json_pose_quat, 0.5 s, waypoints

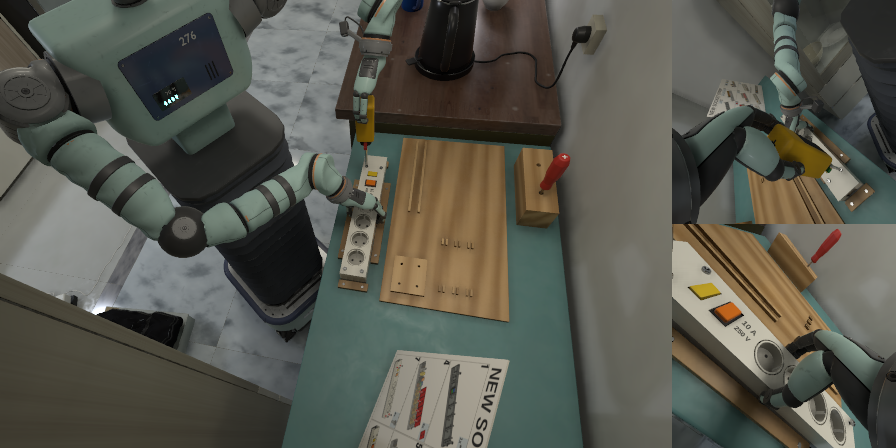R 380 162 39, -1 -1 -100, 81 58 -1, 55, tips 13 7 104, 18 74 105, 3 74 105. L 281 270 245, 0 0 -100, -52 85 0, 38, tips 11 -14 105, 18 -65 105, 4 -63 105. Base. Camera 731 -160 819, -42 28 -86, 68 73 -9
{"right": {"position": [0.380, 0.162, 0.039], "rotation": [0.003, -0.457, -0.889, 0.005], "gripper": 0.055, "thumb": [0.013, 0.007, 0.104], "index": [0.018, 0.074, 0.105], "middle": [0.003, 0.074, 0.105]}, "left": {"position": [0.281, 0.270, 0.245], "rotation": [0.000, -0.269, 0.963, 0.000], "gripper": 0.038, "thumb": [0.011, -0.014, 0.105], "index": [0.018, -0.065, 0.105], "middle": [0.004, -0.063, 0.105]}, "base": [0.000, 0.000, 0.000]}

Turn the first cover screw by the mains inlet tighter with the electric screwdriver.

{"right": {"position": [0.379, 0.162, 0.037], "rotation": [0.004, -0.458, -0.889, 0.006], "gripper": 0.040, "thumb": [0.014, 0.028, 0.101], "index": [0.018, 0.060, 0.105], "middle": [0.003, 0.067, 0.105]}, "left": {"position": [0.280, 0.270, 0.244], "rotation": [0.000, -0.279, 0.960, -0.002], "gripper": 0.023, "thumb": [0.012, -0.038, 0.099], "index": [0.018, -0.048, 0.101], "middle": [0.004, -0.056, 0.103]}}
